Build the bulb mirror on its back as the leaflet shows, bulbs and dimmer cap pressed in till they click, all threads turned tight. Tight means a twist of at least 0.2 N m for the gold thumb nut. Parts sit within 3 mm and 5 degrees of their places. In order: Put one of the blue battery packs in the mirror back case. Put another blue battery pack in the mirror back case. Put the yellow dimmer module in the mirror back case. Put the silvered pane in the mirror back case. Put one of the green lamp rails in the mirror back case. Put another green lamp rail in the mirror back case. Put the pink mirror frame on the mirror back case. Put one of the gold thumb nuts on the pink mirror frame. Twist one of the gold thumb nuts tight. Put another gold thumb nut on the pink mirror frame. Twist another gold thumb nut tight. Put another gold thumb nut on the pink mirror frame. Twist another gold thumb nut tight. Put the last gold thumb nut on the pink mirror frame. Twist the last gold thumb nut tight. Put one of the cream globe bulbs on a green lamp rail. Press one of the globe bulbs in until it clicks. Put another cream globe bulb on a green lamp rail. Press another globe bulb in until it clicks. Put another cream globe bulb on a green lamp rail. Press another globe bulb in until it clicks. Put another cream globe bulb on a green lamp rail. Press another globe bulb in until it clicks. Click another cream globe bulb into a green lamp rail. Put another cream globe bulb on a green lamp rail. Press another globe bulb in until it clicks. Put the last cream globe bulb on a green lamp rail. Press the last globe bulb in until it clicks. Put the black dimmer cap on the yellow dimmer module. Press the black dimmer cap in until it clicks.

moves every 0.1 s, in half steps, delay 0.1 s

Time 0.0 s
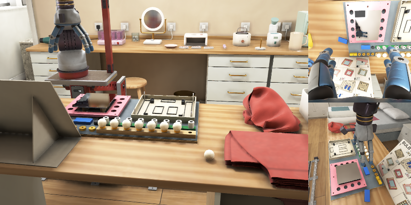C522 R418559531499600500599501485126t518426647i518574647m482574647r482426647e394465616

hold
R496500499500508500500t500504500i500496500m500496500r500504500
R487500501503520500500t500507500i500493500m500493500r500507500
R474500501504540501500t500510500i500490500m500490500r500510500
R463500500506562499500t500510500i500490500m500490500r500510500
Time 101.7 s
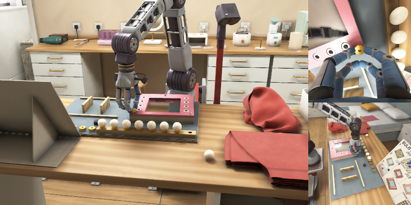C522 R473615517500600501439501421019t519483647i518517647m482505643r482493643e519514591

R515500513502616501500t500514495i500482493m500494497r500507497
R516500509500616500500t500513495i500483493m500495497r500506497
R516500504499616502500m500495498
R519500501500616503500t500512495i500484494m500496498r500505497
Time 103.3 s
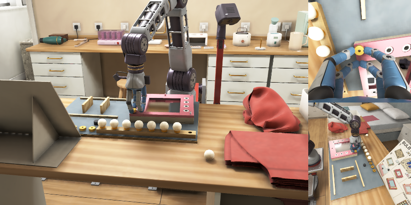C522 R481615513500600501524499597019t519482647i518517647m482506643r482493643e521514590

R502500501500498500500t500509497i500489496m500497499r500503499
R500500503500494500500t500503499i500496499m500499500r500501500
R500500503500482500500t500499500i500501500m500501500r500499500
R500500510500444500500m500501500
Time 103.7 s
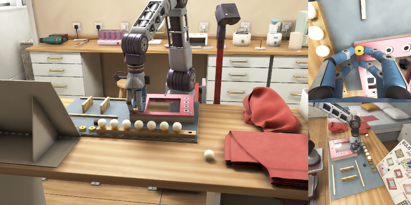C522 R481615513500600501520499598020t519481647i518518647m482506643r482493643e521514590

R500500517501406498500t500499500i500501500m500501500r500499500
R496498519501388498500t500499500i500501500m500501500r500499500
R493500517500384500500t500497500i500503500m500503500r500497500
R488500516500382500500t500496499i500504500m500504500r500496500
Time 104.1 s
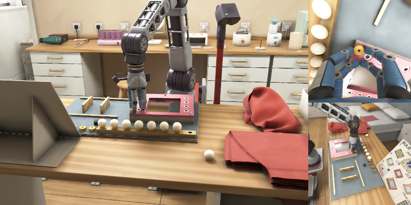C522 R481615517500600501453499588024t519479647i518519647m482507643r482491643e522513593

R485500511500382500500i500503500m500505501r500496501
R483500507500382500500t499500500m500509502r500492502
R481500506500382500500m500509503r500492503
R480500500501382498500t500502500m500509502r500492502
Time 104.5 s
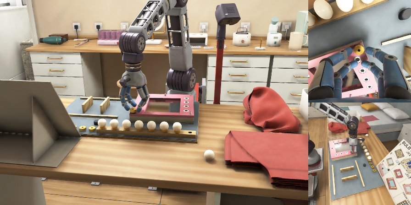C522 R478615519499600501405499531030t519476646i518522647m482512644r482487644e521513593

R481500496501382498500m500506502
R483500493500382500500
R485498489500384500500r500498501
R486500485500384500500
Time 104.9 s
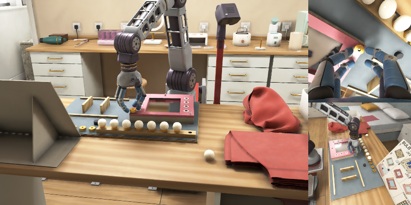C522 R474615518500600501415500447028t519478646i518522647m482521646r482479646e519514592

R490502483501382498500
R493500483501382498500
R498500482500382500500
R504500481500382500500
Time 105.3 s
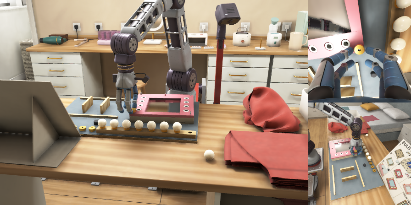C522 R472615515500600502486502401028t519478646i518522647m482521647r482478647e517515588

R507500480500382500500
R509500484500384500500
R514500488500384500500
R517500490501382498500
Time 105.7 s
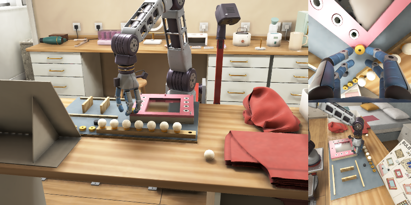C522 R473615511499600501567501426028t519478646i518522647m482521647r482478647e517515586

R517500493501382498500
R520500497501382498500
R520500502498384499500
R518500506498390499500
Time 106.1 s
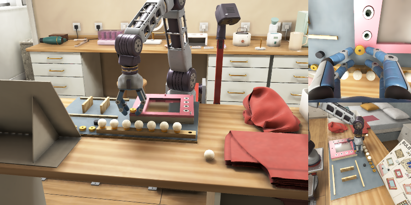C522 R477615510499600502600500504028t519478646i518522647m482521647r482478647e518515586

R514500508500402500500
R508500506500440500500
R503500502500478500500
hold
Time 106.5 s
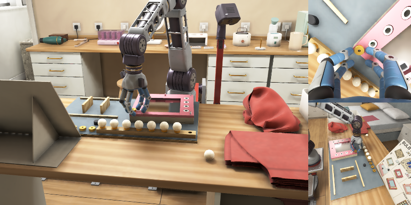C522 R480615511499600501576500565028t519478646i518522647m482521647r482478647e520515588

hold
Rt500501500i500498500m500498500r500503500
R500500500500504500500t500504500i500495500m500495500r500506500
R498500499500508500500i500495500
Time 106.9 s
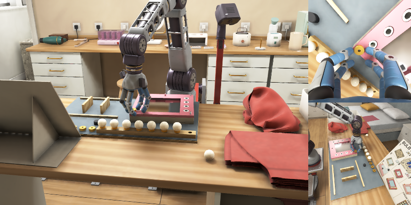C522 R480615511499600501576500565026t519479646i518521647m482520647r482480647e520515588

R497500498500520500500t500504500i500495500m500495500r500506500
R492502494500558500500t500505500i500496500
R486502492500596500500t500504498i500492497m500494497r500507497
R482500494500612500500t500509496i500485494m500487494r500513494
